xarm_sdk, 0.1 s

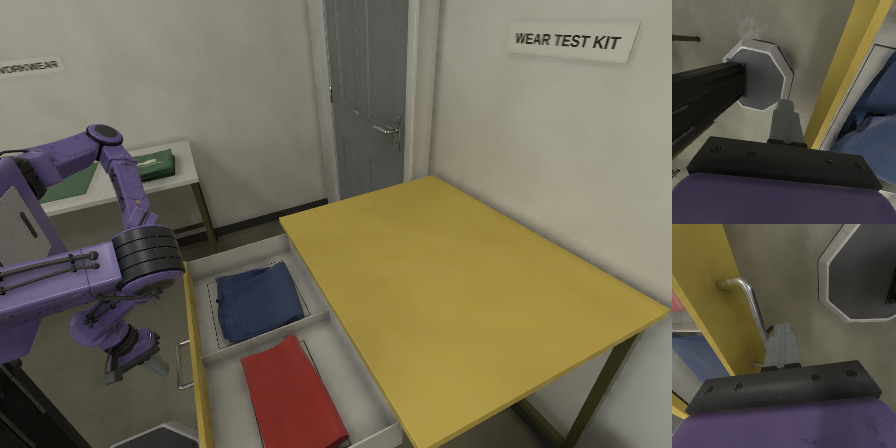R 248 -37 775, 32 0 -95, -95 0 -32, 0. L 258 200 847, -14 0 -99, 99 0 -14, 0. Base. Camera 473 -724 1502, 31 79 -53, 91 -40 -8
right.set_servo_cartesian([247.9, -37.0, 775.0, -161.4, -0.2, -90.2])
right.set_gripper_position(0)
left.set_servo_cartesian([258.1, 200.0, 847.3, -172.0, 0.0, 90.0])
left.set_gripper_position(0)
base.move(0.0, 0.0, 0.0)

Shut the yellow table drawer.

right.set_servo_cartesian([250.5, -35.1, 765.0, -159.9, -0.1, -90.1])
left.set_servo_cartesian([258.0, 199.9, 847.2, -172.0, 0.0, 90.0])
base.move(-0.1, 0.0, 0.0)
